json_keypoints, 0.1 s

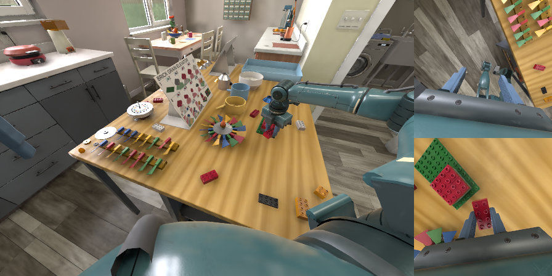R 466 -475 872, 3 -17 -99, -98 -22 0, 30. L 356 247 1122, 1 2 -100, 10 -100 -2, 73. Base. Head -20 44. Camera 106 -28 1300, 68 -25 -69, -34 -94 0
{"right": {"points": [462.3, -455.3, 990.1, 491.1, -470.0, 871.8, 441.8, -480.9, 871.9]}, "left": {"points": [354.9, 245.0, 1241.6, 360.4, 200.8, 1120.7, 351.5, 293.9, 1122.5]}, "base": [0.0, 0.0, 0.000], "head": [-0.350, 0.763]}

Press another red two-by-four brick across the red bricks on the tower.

{"right": {"points": [485.1, -469.9, 1015.1, 501.4, -485.8, 896.9, 482.7, -492.7, 896.9]}, "left": {"points": [355.1, 245.2, 1241.0, 360.5, 200.9, 1120.2, 351.6, 294.0, 1121.9]}, "base": [0.2, -0.1, 0.000], "head": [-0.348, 0.763]}
